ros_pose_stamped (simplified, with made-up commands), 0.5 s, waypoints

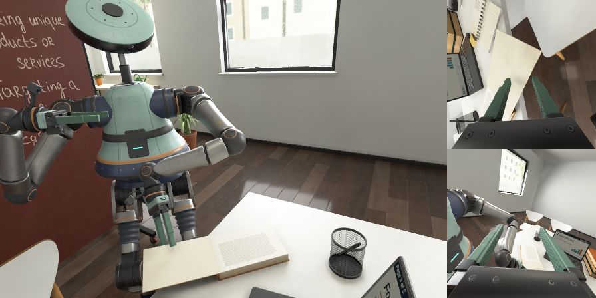R 334 -55 1168, 6 100 -7, 99 -5 12, 80. L 448 69 789, 65 12 -75, -63 -48 -61, 47. Camera 1091 130 1331, -91 18 -38, 23 97 -7
right_pose: {position: {x: 0.3344, y: -0.0553, z: 1.1685}, orientation: {x: -0.499, y: -0.535, z: -0.524, w: 0.436}}
right_gripper: {position: 0.0800}
left_pose: {position: {x: 0.4484, y: 0.0694, z: 0.7890}, orientation: {x: -0.817, y: 0.458, z: -0.269, w: 0.225}}
left_gripper: {position: 0.0471}

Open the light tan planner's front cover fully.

right_pose: {position: {x: 0.3343, y: -0.0553, z: 1.1687}, orientation: {x: -0.499, y: -0.535, z: -0.524, w: 0.437}}
left_pose: {position: {x: 0.3920, y: 0.0690, z: 0.8387}, orientation: {x: -0.816, y: 0.460, z: -0.268, w: 0.226}}
left_gripper: {position: 0.0800}
